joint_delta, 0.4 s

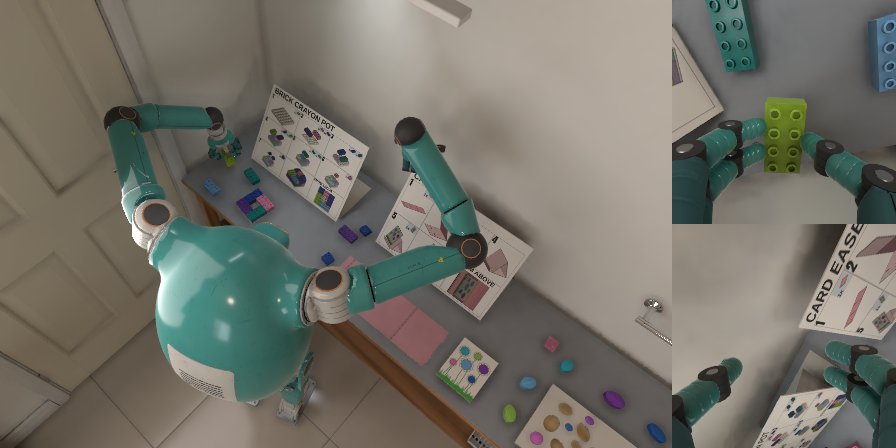R joints 89 76 -45 107 81 -94 -138, 529 -277 1167, 51 -2 -86, -85 -15 -51, 67, tips 0 -43 145, 12 41 146, -12 41 147. L joints 93 71 -108 90 92 -50 -5, 526 370 836, 17 4 -98, -72 68 -10, 27, tips 0 22 145, 12 -22 147, -12 -22 146. Torso joints 476. Base. Camera -409 -407 2281, 49 18 -85, 38 -92 2

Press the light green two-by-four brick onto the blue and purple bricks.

R499499499499499501499501t500500500i500500500m500501500 L601555465769343473358486t500489496i500509497m500509497 B500500500
